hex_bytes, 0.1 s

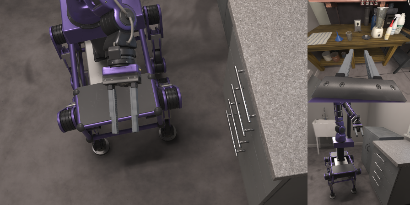R -139 808 292, 4 31 -95, -100 10 -1, 34. Camera 1921, -9 91 40, 100 9 0

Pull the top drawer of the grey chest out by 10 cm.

6FA7777B285674683E934
